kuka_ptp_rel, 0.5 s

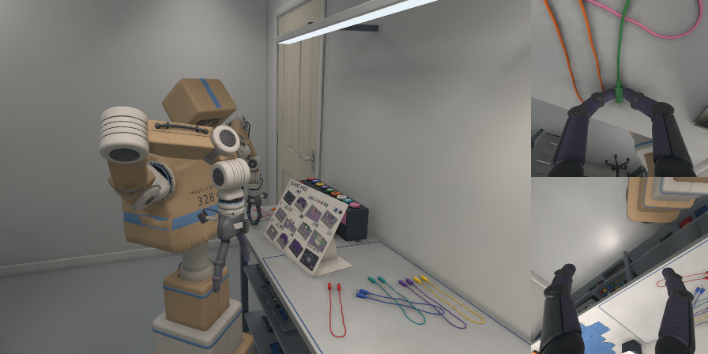R joints 144 42 -130 118 -72 33 68, 338 -320 270, 0 0 -100, 0 100 0, 126, tips 0 -74 146, 0 74 147. L joints 53 125 -123 119 -23 -6 -128, -28 556 16, 0 0 -100, 93 -36 0, 9, tips 0 13 146, 0 -13 147. Torso joints 513. Base. Camera 723 -995 699, -39 89 -25, 91 40 0

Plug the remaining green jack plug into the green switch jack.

L: PTP_REL {A1 0.03, A2 -0.08, A3 -0.01, A4 0.00, A5 0.00, A6 -0.06, A7 0.07}
L: GRIP(0.0)
L: SET_thumb({thumb_x 0.0, thumb_y -30.1, thumb_z -20.1})
L: SET_index({index_x 0.0, index_y 41.5, index_z -31.8})
